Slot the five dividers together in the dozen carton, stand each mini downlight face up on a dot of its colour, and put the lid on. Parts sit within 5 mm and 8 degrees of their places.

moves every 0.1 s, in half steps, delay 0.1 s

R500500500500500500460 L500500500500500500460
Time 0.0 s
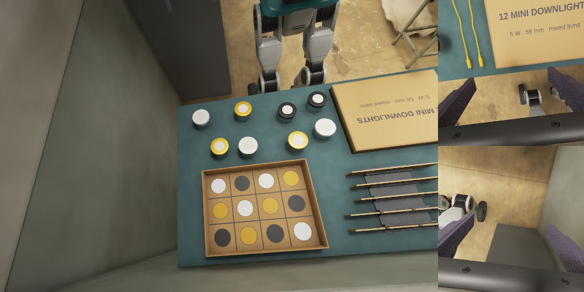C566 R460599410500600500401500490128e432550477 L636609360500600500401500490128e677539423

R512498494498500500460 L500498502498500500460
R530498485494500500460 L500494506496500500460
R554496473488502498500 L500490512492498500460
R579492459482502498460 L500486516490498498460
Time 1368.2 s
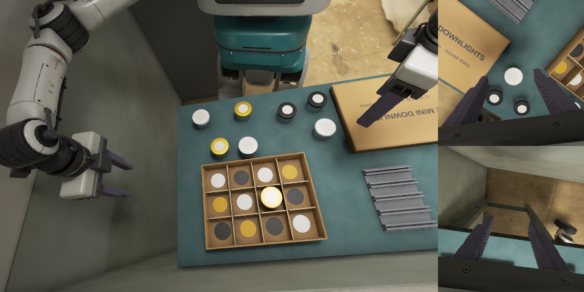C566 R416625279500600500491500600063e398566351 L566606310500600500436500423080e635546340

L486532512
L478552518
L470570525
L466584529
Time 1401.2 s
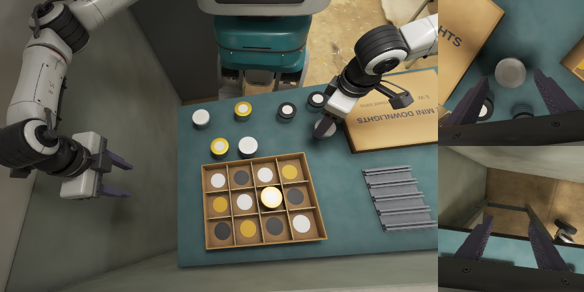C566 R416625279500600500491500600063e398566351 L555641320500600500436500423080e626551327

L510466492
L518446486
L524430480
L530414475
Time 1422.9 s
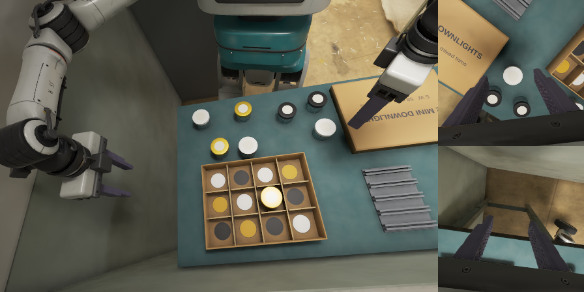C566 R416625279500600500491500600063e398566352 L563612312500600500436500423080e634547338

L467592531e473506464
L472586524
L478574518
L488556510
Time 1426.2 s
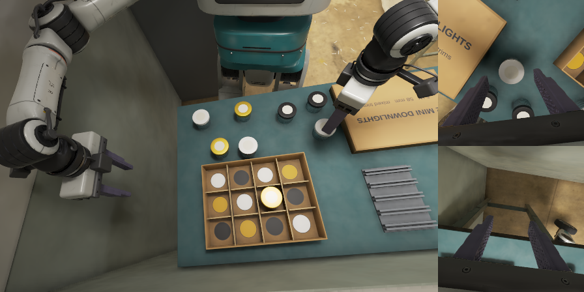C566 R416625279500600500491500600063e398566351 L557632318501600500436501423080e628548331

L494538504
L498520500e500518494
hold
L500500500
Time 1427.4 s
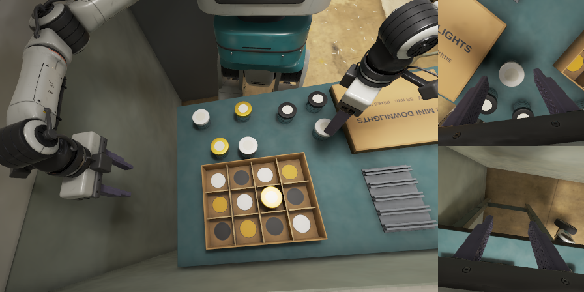C566 R416625279500600500491500600063e398566351 L559627316500600500436500423080e631550333

L530412475e514482528
L526426480e508484520
L520446486e506492512
L512464490
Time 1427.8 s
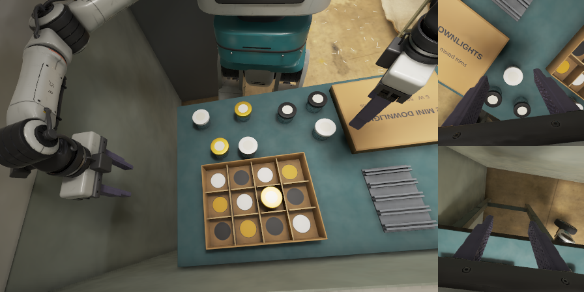C566 R416625279500600500491500600063e398566352 L565609311500600500436499423080e635547340

L506482494
hold
hold
hold
L492516506
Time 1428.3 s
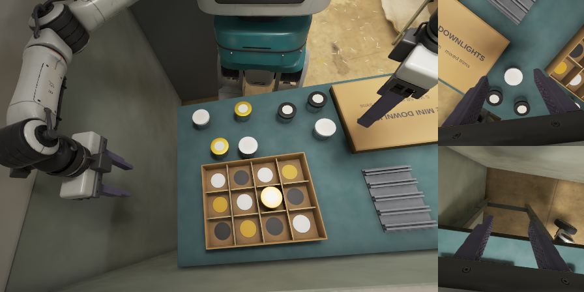C566 R416625279500600500491500600063e398566352 L567606310500600500436500423080e635546340

L486534512
L478554518
L470570525
L464584529e481506470
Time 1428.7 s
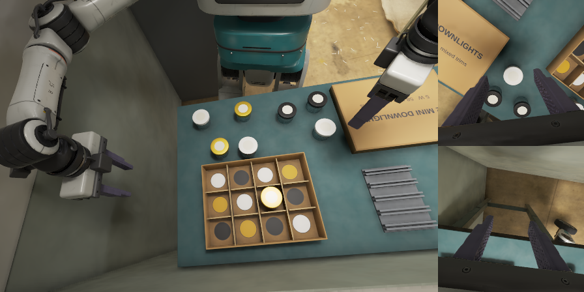C566 R416625279500600500491500600063e398566352 L564613312500600500436500423080e634547338

L464592529e475504464
L472586524e477510466
L480574518e479514470
L488556510
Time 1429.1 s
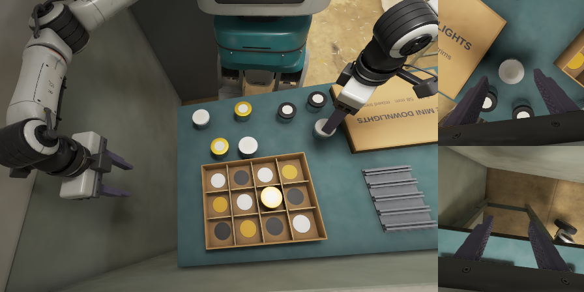C566 R416625279500600500491500600063e398566352 L557632318501600500436501423080e629548331

L494538506
L496520502
hold
hold
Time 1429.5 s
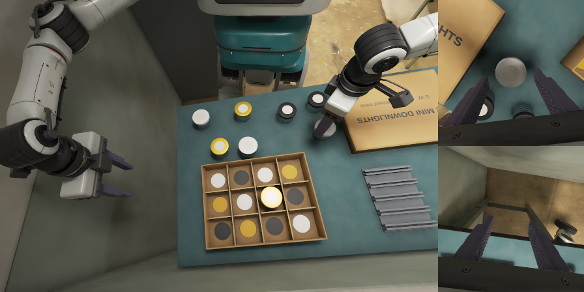C566 R416625279500600500491500600063e398566351 L555641320500600500436500423080e626551327

hold
hold
L506484496
L512466490
L518446486
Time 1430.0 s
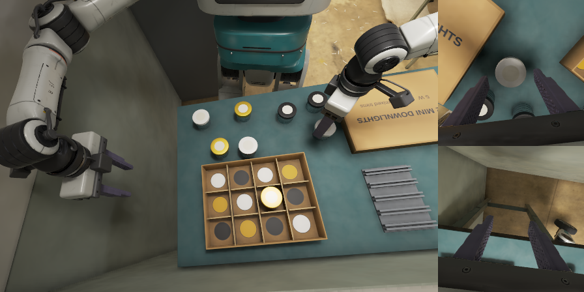C566 R416625279500600500491500600063e398566352 L555639320500600500436500423080e627551328

L524430480
L530416475
L532406473e523484536
L530412477e517482530
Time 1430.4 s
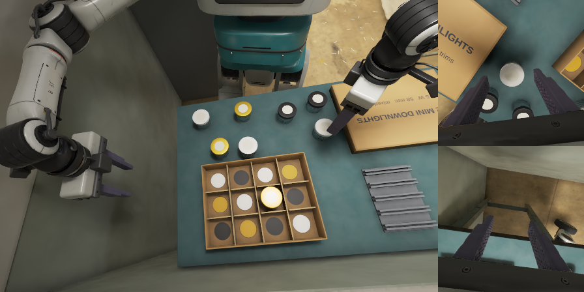C566 R416625279500600500491500600063e398566352 L560625315500600500436500423080e632549335

L524424480e508486518
L518446484e504490510
L512464490
L506482496
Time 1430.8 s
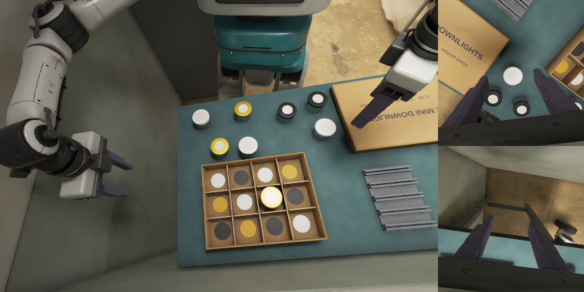C566 R416625279500600500491500600063e398566352 L566608311500600500436499423080e635546340

hold
hold
hold
L494516504
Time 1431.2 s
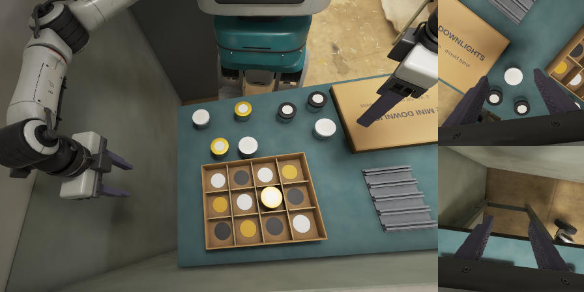C566 R416625279500600500491500600063e398566352 L566606310500600500436500423080e635546340

L486534510
L478554518
L470570525
L466586529e484506472
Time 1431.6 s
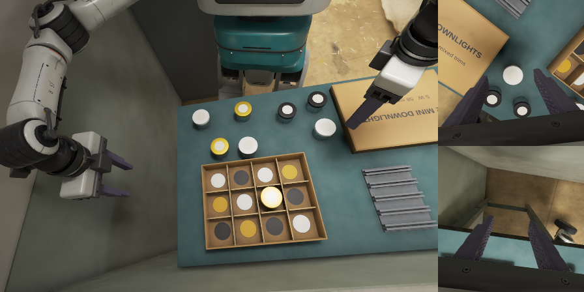C566 R416625279500600500491500600063e398566352 L563615313501600500436500423080e634547338

L466592529e477506466
L472586524500500502500e475510466
L478574518
L488556510
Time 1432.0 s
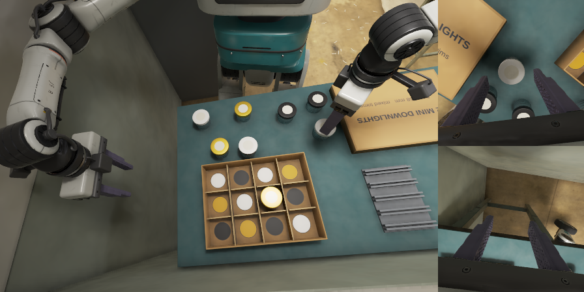C566 R416625279500600500491500600063e398566351 L556634319500600500436500423080e629548331

L494538504
L498520502
L500506500
hold
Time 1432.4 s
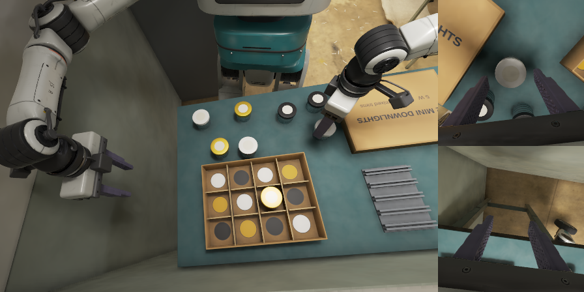C566 R416625279500600500491500600063e398566351 L555641320500600500436500423080e626551327

hold
hold
L504484496
L510466492
L518448486
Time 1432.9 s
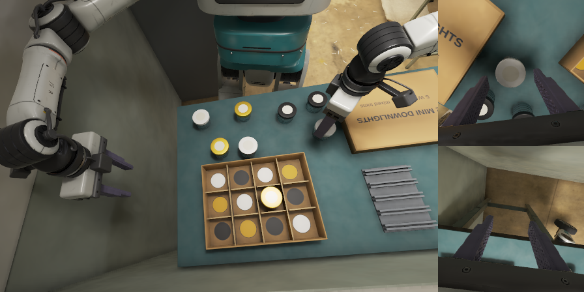C566 R416625279500600500491500600063e398566352 L555638319500600500436500423080e627551328

L524430480
L530414475e527484540
L532406473e521482536
L530412475e514486528
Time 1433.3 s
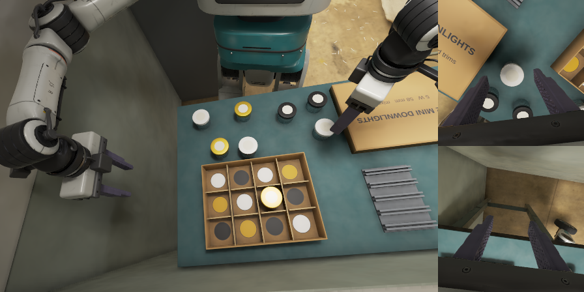C566 R416625279500600500491500600063e398566352 L561622315499600500436499423080e633549336

L526426480
L518444484
L512464490
L506482496
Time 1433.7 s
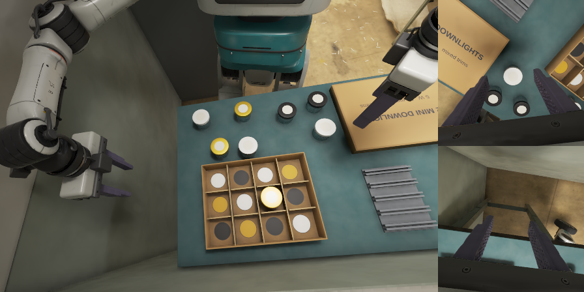C566 R416625279500600500491500600063e398566352 L566607311499600500436499423080e635547340

hold
hold
hold
L494516504
L486534510
